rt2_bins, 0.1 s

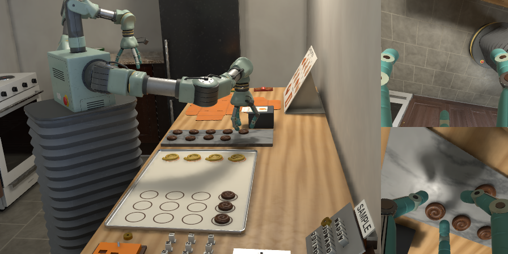R 565 -342 64, -1 0 -100, -71 70 1, 57, tips 0 -37 146, 32 18 146, -31 18 146. L 441 441 246, 0 0 -100, 0 -100 0, 142, tips 0 82 147, 71 -41 147, -71 -41 147. Base. Camera -541 -1781 651, 49 82 -31, 85 -53 -7

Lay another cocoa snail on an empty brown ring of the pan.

0 133 133 128 128 129 126 153 128 128 128 128 128 128 128 128 128 128 128 128 128 128 128 0 128 128 128 128 128 128 128 128 128 128 128 128
